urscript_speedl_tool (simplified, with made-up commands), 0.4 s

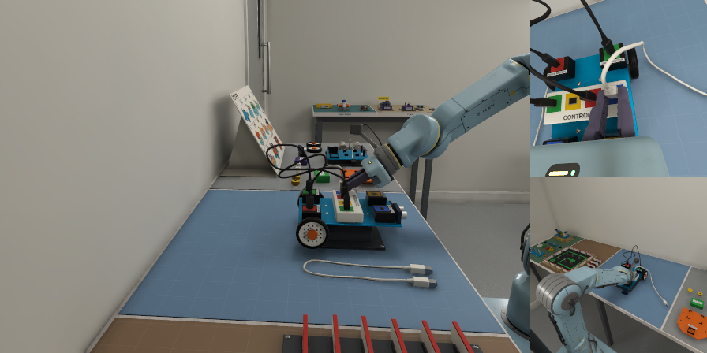R 177 276 857, -82 56 6, 8 1 100, 14. Base. Camera 376, 0 29 96, 100 1 0

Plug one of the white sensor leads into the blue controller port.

speedl(in_tool([-0.002, -0.001, 0.001, 0.00, 0.00, 0.00]), a=5)
rq_move(255)
set_base([0.000, 0.000, 0.000])
